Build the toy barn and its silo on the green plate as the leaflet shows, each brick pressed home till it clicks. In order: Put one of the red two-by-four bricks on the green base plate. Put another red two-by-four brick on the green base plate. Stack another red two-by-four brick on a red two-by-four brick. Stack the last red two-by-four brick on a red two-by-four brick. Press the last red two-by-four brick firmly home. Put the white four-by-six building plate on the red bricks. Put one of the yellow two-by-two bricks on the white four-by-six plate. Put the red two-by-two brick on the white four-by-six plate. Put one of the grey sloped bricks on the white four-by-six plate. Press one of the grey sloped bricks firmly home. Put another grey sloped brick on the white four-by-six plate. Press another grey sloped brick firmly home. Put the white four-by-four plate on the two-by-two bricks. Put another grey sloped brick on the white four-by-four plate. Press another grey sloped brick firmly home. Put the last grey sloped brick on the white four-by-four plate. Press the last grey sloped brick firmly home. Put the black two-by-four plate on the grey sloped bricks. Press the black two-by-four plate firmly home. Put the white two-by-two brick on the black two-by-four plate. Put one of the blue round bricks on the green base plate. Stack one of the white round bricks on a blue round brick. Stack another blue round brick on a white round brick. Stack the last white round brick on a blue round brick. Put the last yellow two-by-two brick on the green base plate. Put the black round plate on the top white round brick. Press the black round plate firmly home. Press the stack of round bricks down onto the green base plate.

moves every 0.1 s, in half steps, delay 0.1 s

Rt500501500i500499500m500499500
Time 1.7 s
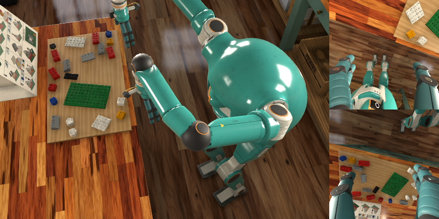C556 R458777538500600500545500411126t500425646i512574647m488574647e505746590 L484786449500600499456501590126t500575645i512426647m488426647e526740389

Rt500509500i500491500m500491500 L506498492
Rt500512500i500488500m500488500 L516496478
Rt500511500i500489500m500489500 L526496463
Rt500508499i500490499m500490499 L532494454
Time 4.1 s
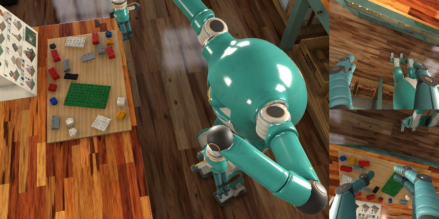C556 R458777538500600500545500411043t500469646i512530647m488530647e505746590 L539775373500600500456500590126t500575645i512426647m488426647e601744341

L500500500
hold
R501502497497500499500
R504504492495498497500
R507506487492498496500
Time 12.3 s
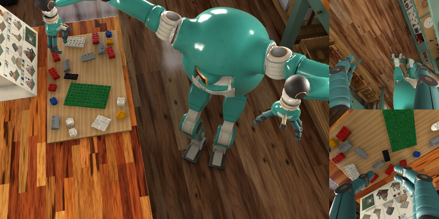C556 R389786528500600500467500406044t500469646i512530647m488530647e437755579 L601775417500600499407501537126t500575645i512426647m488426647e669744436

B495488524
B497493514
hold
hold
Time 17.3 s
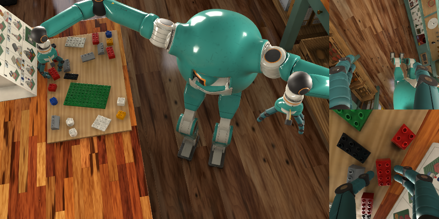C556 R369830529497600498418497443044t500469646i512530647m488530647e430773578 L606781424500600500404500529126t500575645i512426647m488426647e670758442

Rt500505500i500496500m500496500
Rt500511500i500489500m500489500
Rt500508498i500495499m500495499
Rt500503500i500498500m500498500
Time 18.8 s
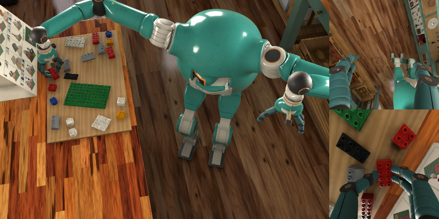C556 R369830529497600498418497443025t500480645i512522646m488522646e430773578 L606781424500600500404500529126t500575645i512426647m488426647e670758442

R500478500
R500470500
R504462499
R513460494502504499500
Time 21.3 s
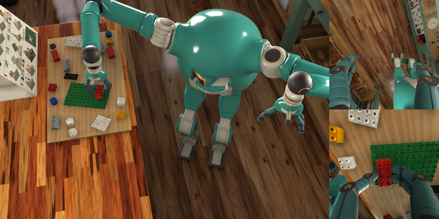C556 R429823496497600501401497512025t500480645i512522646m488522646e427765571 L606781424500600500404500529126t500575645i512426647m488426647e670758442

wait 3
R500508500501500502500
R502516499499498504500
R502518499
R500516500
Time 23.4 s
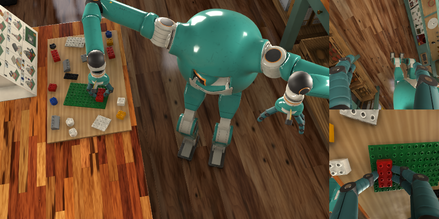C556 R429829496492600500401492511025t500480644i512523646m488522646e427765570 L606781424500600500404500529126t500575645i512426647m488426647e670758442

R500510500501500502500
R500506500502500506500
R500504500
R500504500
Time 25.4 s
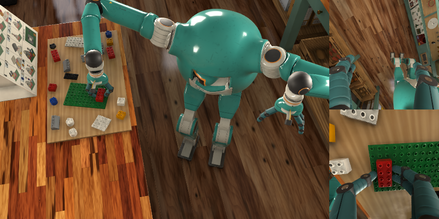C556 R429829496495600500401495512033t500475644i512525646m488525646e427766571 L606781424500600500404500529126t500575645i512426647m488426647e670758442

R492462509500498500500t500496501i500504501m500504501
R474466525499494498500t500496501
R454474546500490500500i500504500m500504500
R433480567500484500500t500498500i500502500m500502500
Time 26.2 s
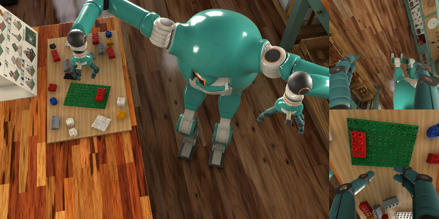C556 R413817512496600500400496498043t500469645i512530647m488530647e435770585 L606781424500600500404500529126t500575645i512426647m488426647e670758442

R414496588501480502500
R412498588503478501500
R412498588502478499500
R414500588500478500500
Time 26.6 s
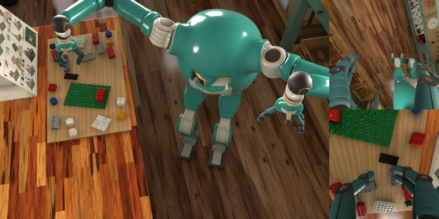C556 R394816531496600499402496483043t500469646i512530647m488530647e439772592 L606781424500600500404500529126t500575645i512426647m488426647e670758442

R417502584501478502500
R426502573501482502500
R439504559501484502500
R455506543503488501500
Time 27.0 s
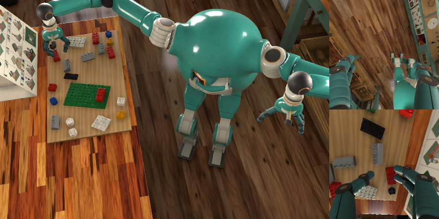C556 R376816549497600498405497468043t500469646i512530647m488530647e438772590 L606781424500600500404500529126t500575645i512426647m488426647e670758442

R469506529503492501500
R483510514
R495514504
R499512498
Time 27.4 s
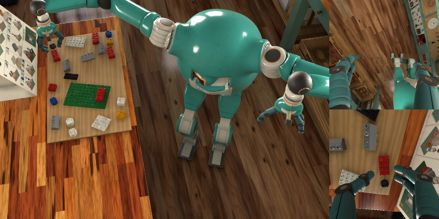C556 R367817558498600498408497461043t500469646i512530647m488530647e436772588 L606781424500600500404500529126t500575645i512426647m488426647e670758442

R499506498
hold
R500502500
hold
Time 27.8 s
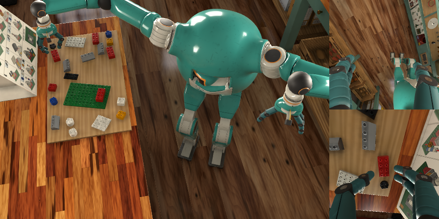C556 R367819558497600499408497461043t500469646i512530647m488530647e436773588 L606781424500600500404500529126t500575645i512426647m488426647e670758442

hold
hold
R500510500
R500522500
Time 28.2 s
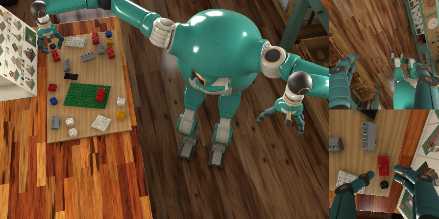C556 R367820558497600499408497461043t500469646i512530647m488530647e436773588 L606781424500600500404500529126t500575645i512426647m488426647e670758442

R500536500e506508506
R501542502
R501536502
R500524500
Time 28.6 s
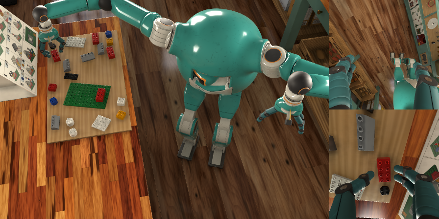C556 R367827558497600499408497461043t500469646i512530647m488530647e437775589 L606781424500600500404500529126t500575645i512426647m488426647e670757442

R500514500
R500508500
hold
hold
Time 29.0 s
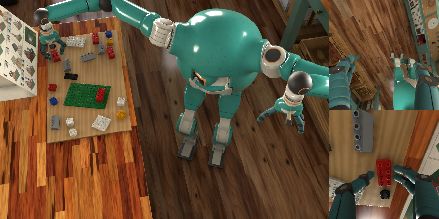C556 R367830558497600499408497461043t500469646i512530647m488530647e437777589 L606781424500600500404500529126t500575645i512426647m488426647e670757442

Rt500504500i500496500m500496500
Rt500511500i500489500m500489500
Rt500507498i500495499m500495499
Rt500502500i500498500m500498500
Rt500503499i500498499m500498499
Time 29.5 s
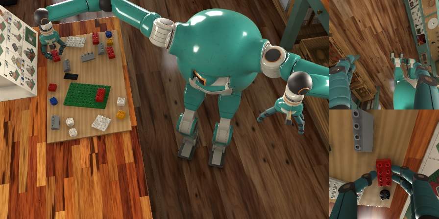C556 R367830558497600499408497461030t500476645i512523647m488523647e437777589 L606781424500600500404500529126t500575645i512426647m488426647e670757442

Rt500514496i500489497m500489497
Rt500524491i500481494m500481494
Rt500527487i500478492m500478492
hold
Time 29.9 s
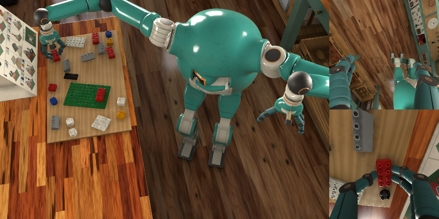C556 R367830558497600499408497461026t500479645i512522646m488522646e437777589 L606781424500600500404500529126t500575645i512426647m488426647e670757442

hold
R500494500t500526488i500478492m500478492
R500488500
R500480500
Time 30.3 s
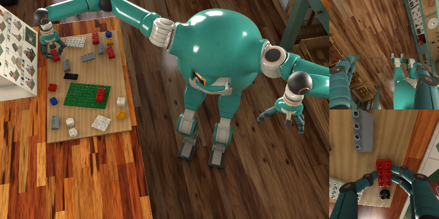C556 R367830558497600499408497461025t500479644i512522646m488522646e437776589 L606781424500600500404500529126t500575645i512426647m488426647e670757442

R499470498
R501462497
R506460492500502500500
R521464474500508500500
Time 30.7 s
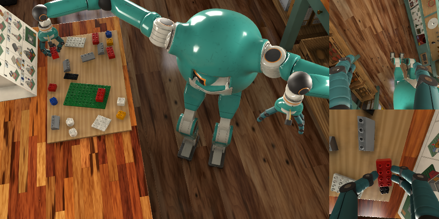C556 R367825558497600499408497461025t500479644i512522646m488522646e437774588 L606781424500600500404500529126t500575645i512426647m488426647e670757442

R537470451500512500500
R555476428500518500500
R568482410500522500500
R575488403500524500500e496494495
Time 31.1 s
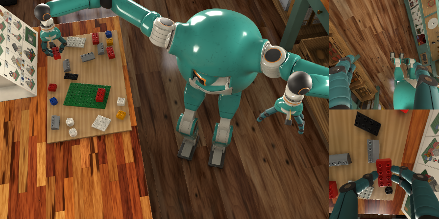C556 R374817548496600499405496469025t500479644i512522646m488522646e438772590 L606781424500600500404500529126t500575645i512426647m488426647e670757442

R573494400500526500500e492488488
R575498399499526498500
R576500401499526498500
R574504401499526498500
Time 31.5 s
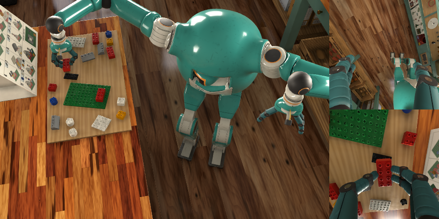C556 R390815527496600500401496487025t500479644i512522646m488522646e436770587 L606781424500600500404500529126t500575645i512426647m488426647e670758442

R574510401499524498500
R568514410497522499500
R558518423498520501500
R542522445499516498500
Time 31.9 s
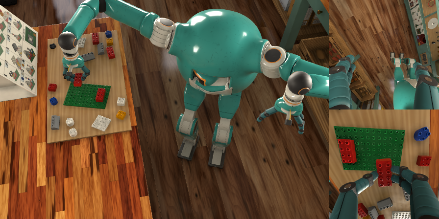C556 R406817507496600501400496504025t500479644i512522646m488522646e430768578 L606781424500600500404500529126t500575645i512426647m488426647e670758442

R529526464499510498500e490486474
R513526481
R505522494
R500514500
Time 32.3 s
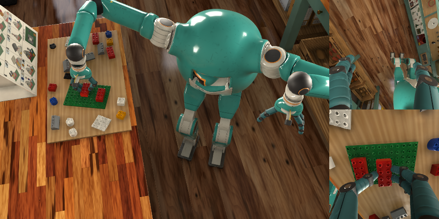C556 R413823498497600501401496512025t500479644i512522646m488522646e427766572 L606781424500600500404500529126t500575645i512426647m488426647e669758442

hold
R500502500
hold
hold
hold
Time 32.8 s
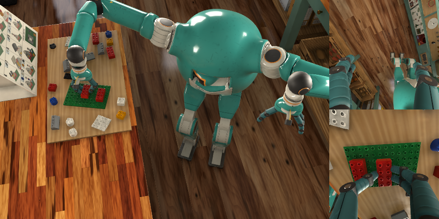C556 R413824498497600501401497512025t500479644i512522646m488522646e427766572 L606781424500600500404500529126t500575645i512426647m488426647e669758442

hold
R500510500499500503500
R500518500
R500518500
R500514500
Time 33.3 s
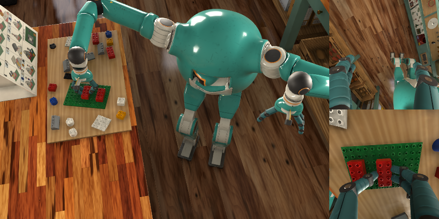C556 R413827498496600500401496512025t500479644i512522646m488522646e428766572 L606781424500600500404500529126t500575645i512426647m488426647e670758442

R500510500
R500506500
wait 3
R500510500
R500516500501500502500
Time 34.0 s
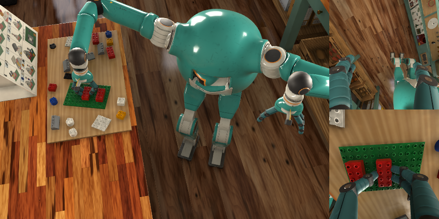C556 R413828498495600500401496512025t500479644i512522646m488522646e427766572 L606781424500600500404500529126t500575645i512426647m488426647e669758442

R500520500502500506500
R500524500502500508500
R498524501501500496500
R494520502497500484500
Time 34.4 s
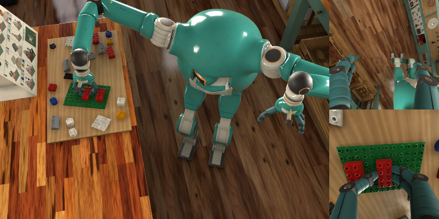C556 R413829498492600500401492512025t500480644i512522646m488522646e427766572 L606781424500600500404500529126t500575645i512426647m488426647e669758442

R496514501499500490500
R498510501501500502500
R500506500502500506500
R500504500
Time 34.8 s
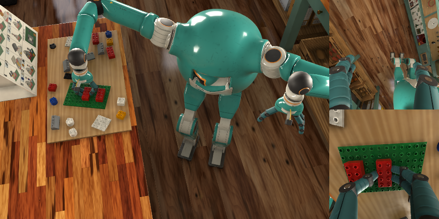C556 R413829498496600499401496512025t500479644i512521645m488522645e428767572 L606781424500600500404500529126t500575645i512426647m488426647e670758442

hold
R498504501
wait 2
Rt500514495i500489497m500489497
Rt500500499i500499500m500499500
Rt500499500i500501500m500501500
R500504500t500498500i500503500m500503500
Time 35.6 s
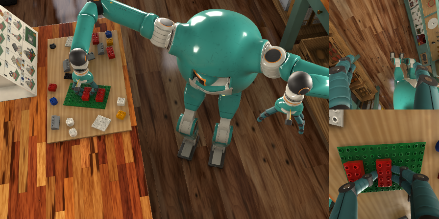C556 R413829498495600500401495512028t500478644i512522646m488523646e428767572 L606781424500600500404500529126t500575645i512426647m488426647e670758442

Rt500498500i500503500m500503500
hold
Rt500498500
hold
hold
Rt500498501
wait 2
R500488500t500498501
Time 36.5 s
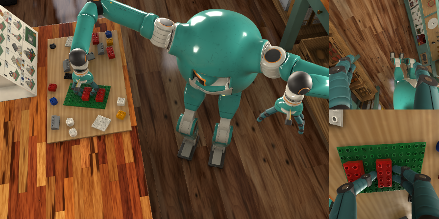C556 R413829498495600500401495512033t500476644i512526646m488526646e428767572 L606781424500600500404500529126t500575645i512426647m488426647e669758442

R500474500
R499464504t500498500i500501500
R500462513502498499500t500496500i500504500m500504500
R501466537502496499500t500496500e516500531
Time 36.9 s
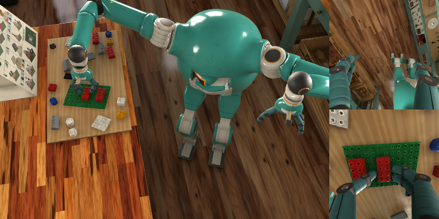C556 R413824499495600500401495512035t500474645i512526646m488526646e428767573 L606781424500600500404500529126t500575645i512426647m488426647e670758442

R499472565500494500500t500496501
R501478596499492498500
R502482615499490498500
R503488623500490500500
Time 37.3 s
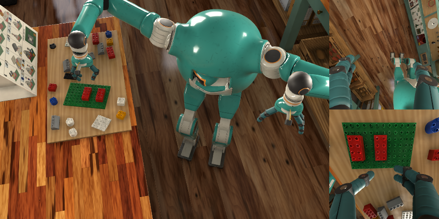C556 R413818515495600500400496507043t500469645i512529646m488529646e434769584 L606781424500600500404500529126t500575645i512426647m488426647e669758442

R501492623502490499500
R501494625502488499500
R501494625502488499500
R501496625502490499500
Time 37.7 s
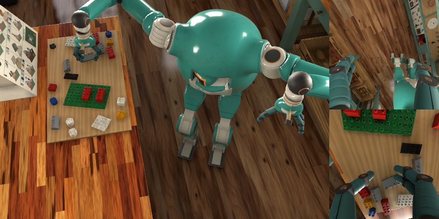C556 R413816541495600499400495498044t500469646i512530646m488530646e451776602 L606781424500600500404500529126t500575645i512426647m488426647e669758442

R501498623502490499500
R501500623501488497500
R501502619501488497500
R502502606502490499500
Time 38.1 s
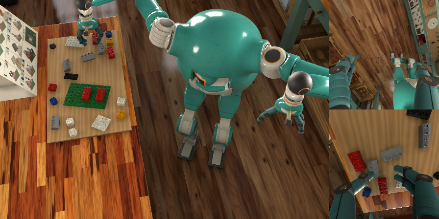C556 R413816568497600499401497490044t500469646i512530646m488530646e469780613 L606781424500600500404500529126t500575645i512426647m488426647e669758442

R502504587503492501500
R501504563
R500506542500498500500
R499512523500498500500
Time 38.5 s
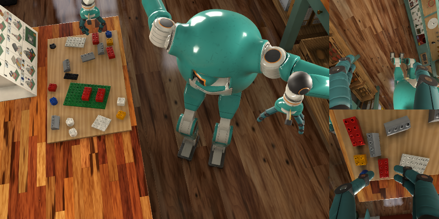C556 R413816584496600499401496486044t500469646i512530646m488530646e479781617 L606781424500600500404500529126t500575645i512426647m488426647e669758442

R500516506
R500512500
R499506498
hold
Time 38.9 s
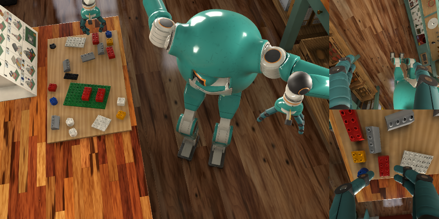C556 R413819587496600499401496485044t500469646i512530646m488530646e481782617 L606781424500600500404500529126t500575645i512426647m488426647e669758442

hold
R500500500
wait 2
R500512500
R498524501
R498536501
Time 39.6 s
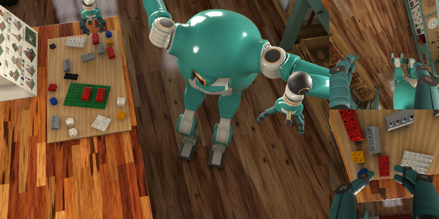C556 R413819587496600499401496485044t500469646i512530646m488530646e481783617 L606781424500600500404500529126t500575645i512426647m488426647e669758442

R498542501
R498536501
R500524500
R500514500
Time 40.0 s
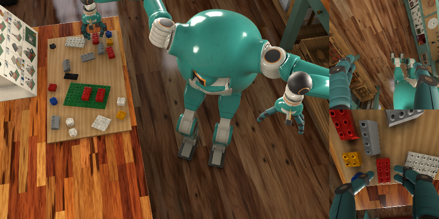C556 R413828587496600499401496485044t500469646i512530646m488530646e482787617 L606781424500600500404500529126t500575645i512426647m488426647e669758442

R500508500
R500504500
hold
hold
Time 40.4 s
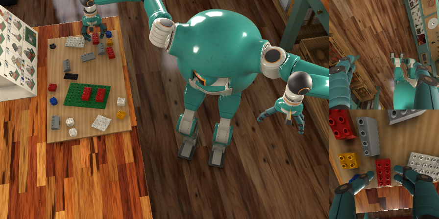C556 R413830587496600499401496485044t500469646i512530646m488530646e482788617 L606781424500600500404500529126t500575645i512426647m488426647e669758442

Rt500504500i500497501m500497501
Rt500512500i500489501m500489501
Rt500507498i500495499m500495499
Rt500502500i500497500m500498500
Rt500502499i500498499m500498499
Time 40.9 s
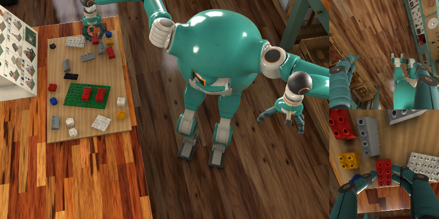C556 R413830587496600499401496485030t500477645i512523647m488523647e482788617 L606781424500600500404500529126t500575645i512426647m488426647e669758442

Rt500513496i500489497m500489497
Rt500524491i500481494m500481494
Rt500528488i500477492m500478492
Ri500478492
hold
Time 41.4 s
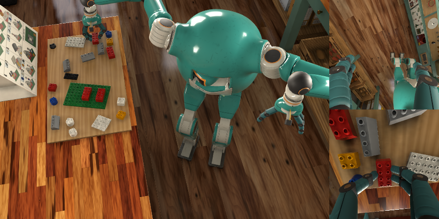C556 R413830587496600499401496485026t500479645i512521646m488522646e482788617 L606781424500600500404500529126t500575645i512426647m488426647e669758442

Rm500478492
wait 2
R500494500
R500488500
R500478500
R500470500
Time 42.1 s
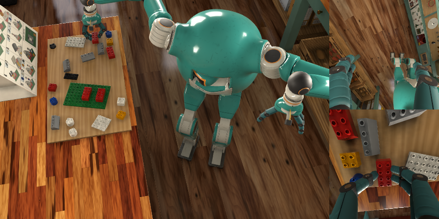C556 R413828587496600499401496485025t500479645i512521646m488522646e482787617 L606781424500600500404500529126t500575645i512426647m488426647e669758442

R501464497
R503460489
R506466460500504500500
R511474429500506500500
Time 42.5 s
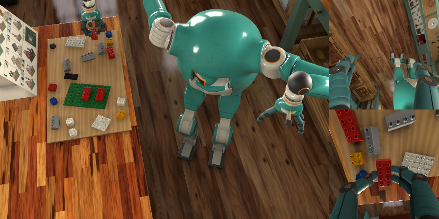C556 R413820585496600499401496485025t500479645i512521646m488522646e481783617 L606781424500600500404500529126t500575645i512426647m488426647e669758442

R516480403500508500500
R518484383499510498500e442492482
R520490376499512498500
R521494372500512500500
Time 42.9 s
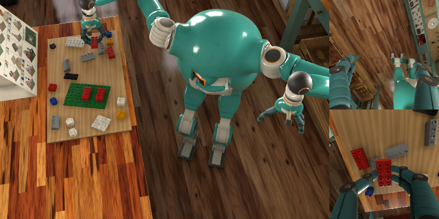C556 R416817567496600500400496491025t500479645i512521646m488521646e472780614 L606781424500600500404500529126t500575645i512426647m488426647e669758442

R521496372500512500500
R521496372497512499500
R521498372497512499500
R521502374500510500500
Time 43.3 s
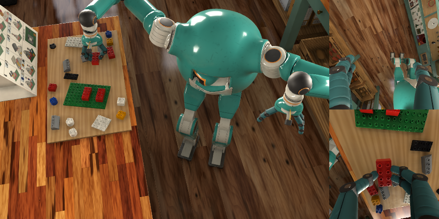C556 R422816536496600500400496501025t500479645i512521646m488521646e454775605 L606781424500600500404500529126t500575645i512426647m488426647e670758442

R520502376500510500500
R521502378498512501500
R518504390498510501500
R515506407498508501500
